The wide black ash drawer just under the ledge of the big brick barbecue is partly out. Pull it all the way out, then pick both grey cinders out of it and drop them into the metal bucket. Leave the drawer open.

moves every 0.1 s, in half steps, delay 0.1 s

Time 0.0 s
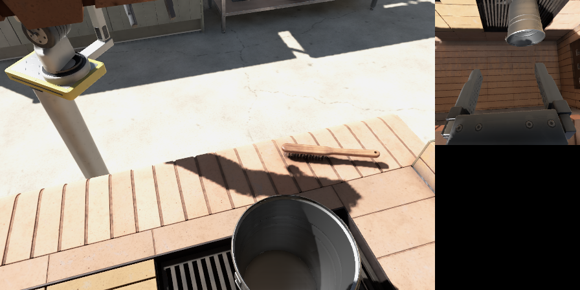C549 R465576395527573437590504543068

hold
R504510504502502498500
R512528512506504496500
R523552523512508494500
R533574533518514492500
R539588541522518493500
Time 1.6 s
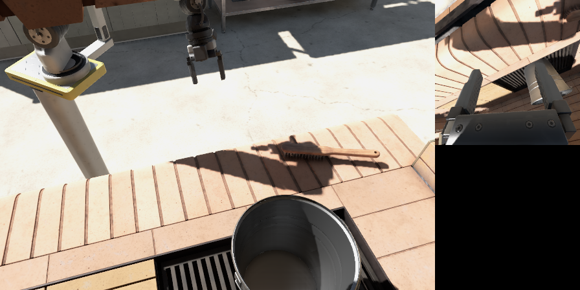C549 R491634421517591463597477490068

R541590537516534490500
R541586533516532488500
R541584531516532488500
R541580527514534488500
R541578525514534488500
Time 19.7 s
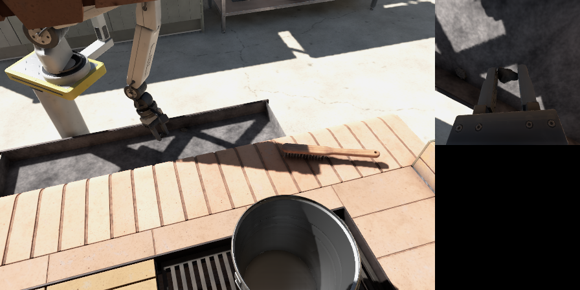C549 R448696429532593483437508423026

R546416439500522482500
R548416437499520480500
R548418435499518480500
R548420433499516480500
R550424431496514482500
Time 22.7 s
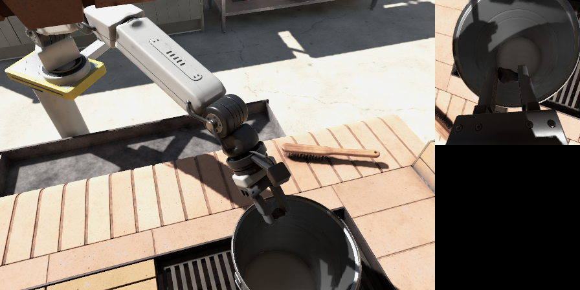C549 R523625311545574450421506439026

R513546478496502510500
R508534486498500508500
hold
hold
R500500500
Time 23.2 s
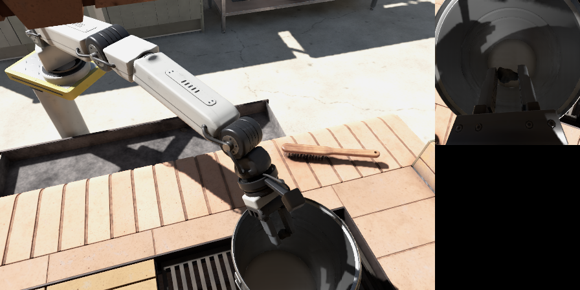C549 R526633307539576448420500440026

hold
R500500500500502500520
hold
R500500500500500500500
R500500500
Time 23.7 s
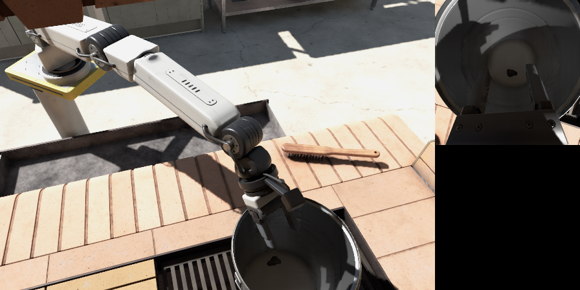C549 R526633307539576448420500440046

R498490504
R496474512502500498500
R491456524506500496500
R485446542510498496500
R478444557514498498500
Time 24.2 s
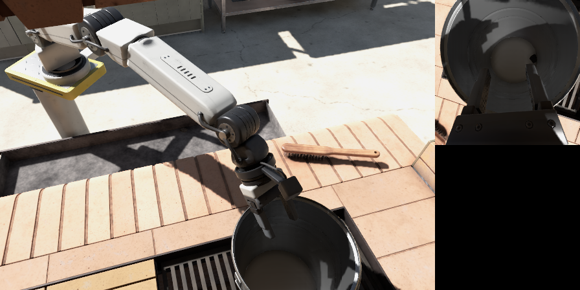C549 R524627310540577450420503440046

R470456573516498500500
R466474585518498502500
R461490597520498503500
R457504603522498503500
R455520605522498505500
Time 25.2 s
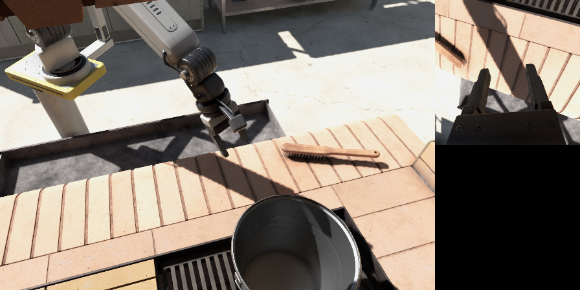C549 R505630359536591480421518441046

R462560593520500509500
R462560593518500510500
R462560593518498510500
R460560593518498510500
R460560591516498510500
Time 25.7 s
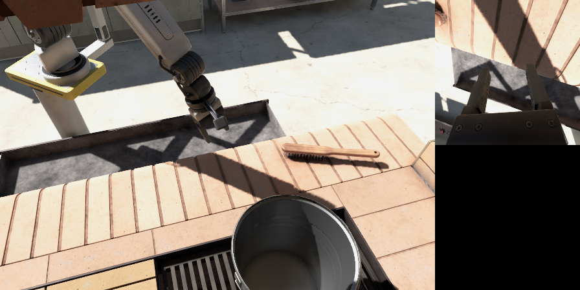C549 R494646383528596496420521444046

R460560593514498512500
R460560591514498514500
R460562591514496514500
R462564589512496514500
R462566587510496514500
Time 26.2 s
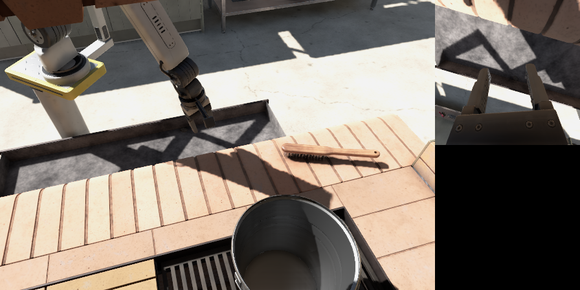C549 R484662408517598508419519445046

R462568583510496516500
R462572581510494516500
R464574581508492516500
R464574579506492516500
R464574577504492514500
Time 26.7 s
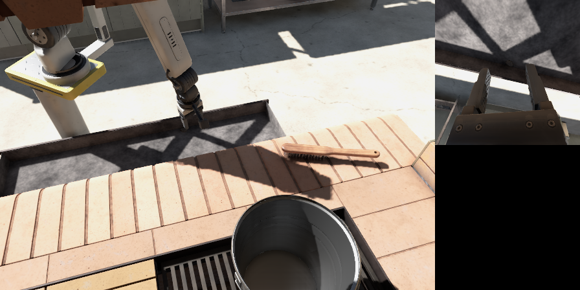C549 R474681430501599516420511441046

R466576577502490514500
R466574575500488512500
R468570571500488512500
R474558557498490508500
R481542542498494506500
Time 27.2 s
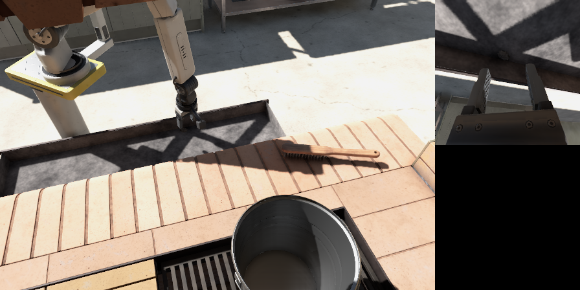C549 R465700449488598516425502434046

R489522524500496502500
R496508510
hold
hold
R500514506496504498497
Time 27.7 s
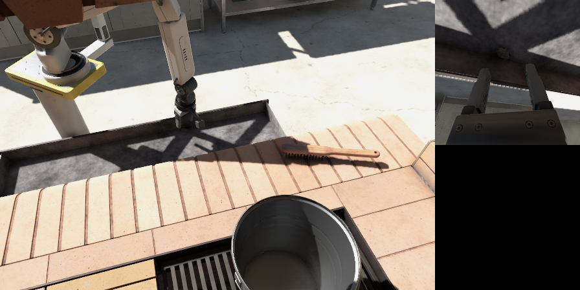C549 R463705454486598515427500432046

R498532514494508496500
R495544520492508494497
R495548522494506494500
R496544516496504498497
R498538510
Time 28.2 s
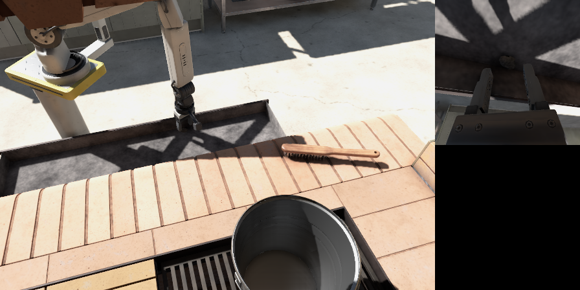C549 R462714458491599511423500436037

R498532506
R498526504500498498500
R498516502
hold
hold
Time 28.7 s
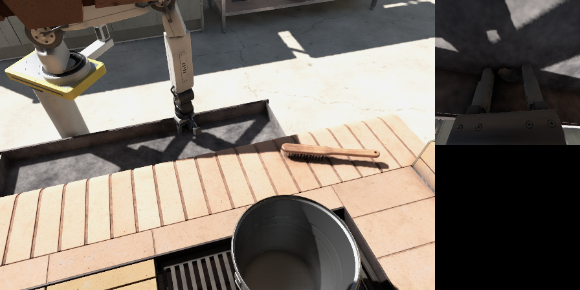C549 R461721459491599510423500436037

R500500500500500500497
hold
hold
R502500500500500500497
hold
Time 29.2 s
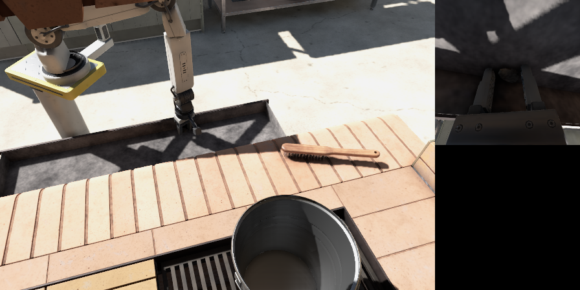C549 R461721459491599510423500436031

R500500500500500500497
hold
R500498500500500500497
hold
R500500500500500500497
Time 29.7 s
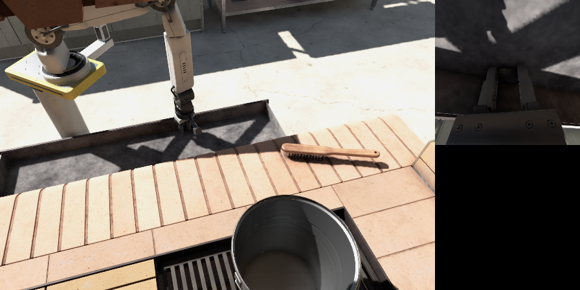C549 R461721459491599510423500436025

hold
hold
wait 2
R502482496
R504458488502500500500
R507434474502498498500
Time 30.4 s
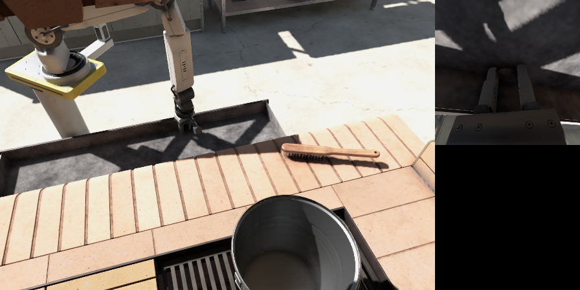C549 R462717458491599511423500436024

R511420460502496496500
R519412446502498492500
R528414437502500490500
R532420429500502490500
R534424425498502488500
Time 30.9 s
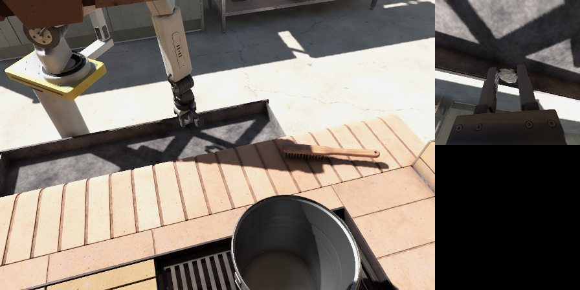C549 R467697445497599513424506435024

R536424423496502486500
R536424423494502486500
R538426423494500484500
R538426421492498484500
R538428419490500486500
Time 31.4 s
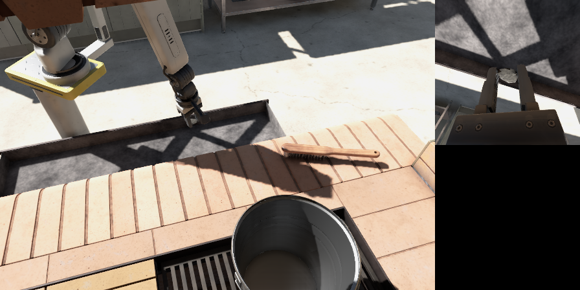C549 R477674423512599508425515435024

R538430417488500486500
R538432415486500486500
R538434413486500486500
R540436411486500488500
R538438411484500490500
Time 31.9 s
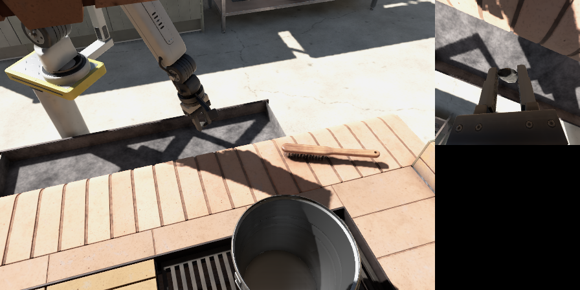C549 R487656400525597497427516433024

R538440409484500490500
R538440409484500490500
R538440407482500492500
R540440407482502492500
R538442407482502492500
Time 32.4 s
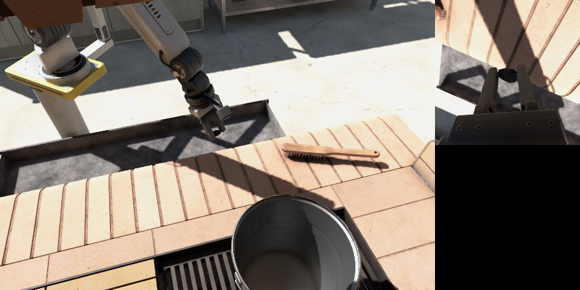C549 R497642378532593484428513431024

R538440409482502492500
R538440409482502492500
R538442407482504494500
R538444405482504494500
R538446405484504492500
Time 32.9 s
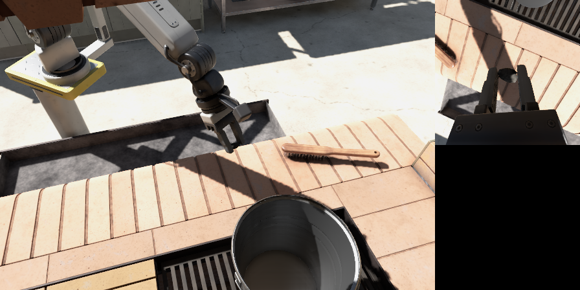C549 R507626354537587469427507432024

R541456401484506492500
R541468399484508494500
R543486397486508496500
R541500399488508496500
R536516409488506496500
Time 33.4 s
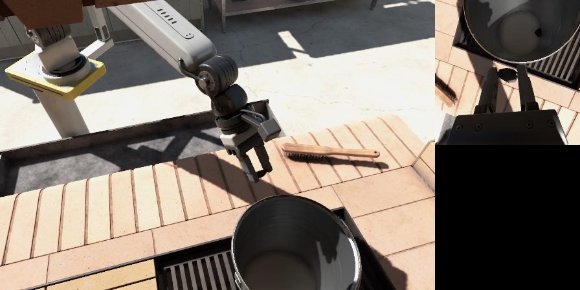C549 R517618327540580455424502436024

R534526421490506494500
R528538435492506496500
R519546450494504498500
R515548466
R509544476498502500500
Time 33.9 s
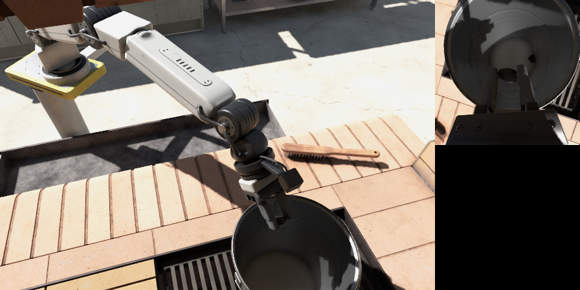C549 R524627309540576448421500439024

R504530486
R502512496500502500500
hold
hold
R500500500500500500536
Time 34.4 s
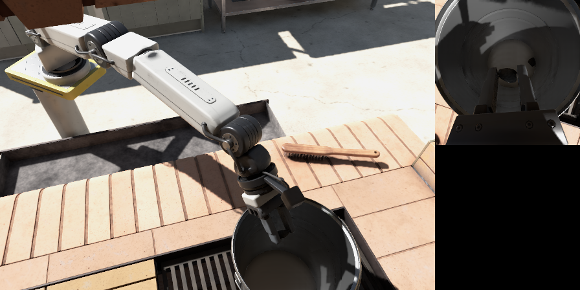C549 R525632307539576447420500440024

hold
hold
hold
hold
R498488502
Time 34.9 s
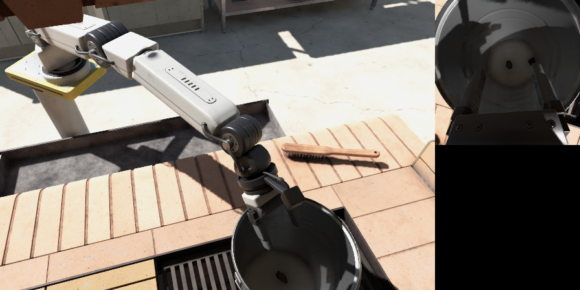C549 R525632307539576447420500440060

R496474504
R488454512
R477442519
R469440529
R461456537
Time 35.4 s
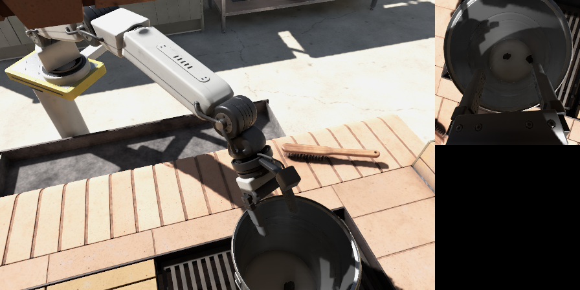C549 R522622310539576447420500440060

R457466541
R451474545
R449480547
R457486541
R471492529
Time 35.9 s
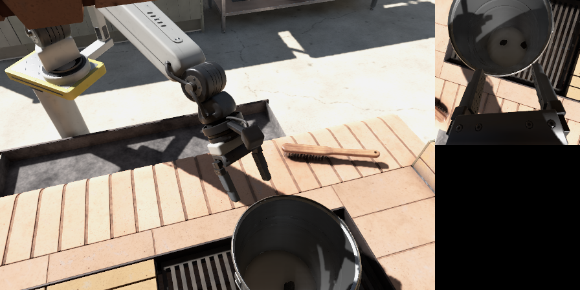C549 R509614322539575447420500440060

R486498514
hold
hold
R500500500
hold
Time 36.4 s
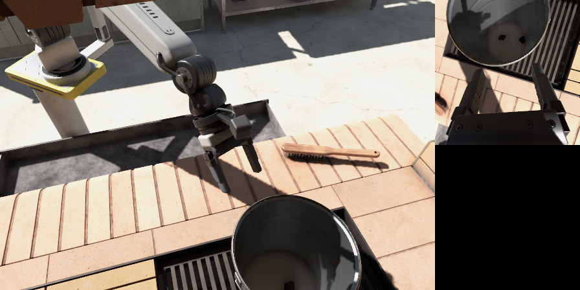C549 R507614324539576447420500440060

hold
hold
hold
hold
hold
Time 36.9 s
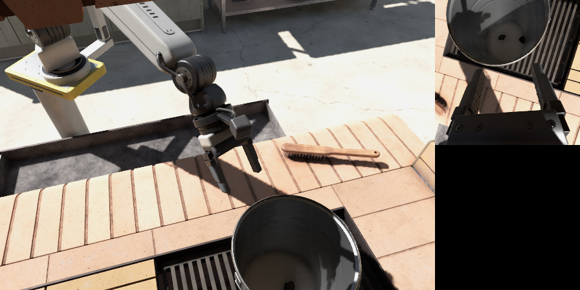C549 R507614324539576447420500440060

done
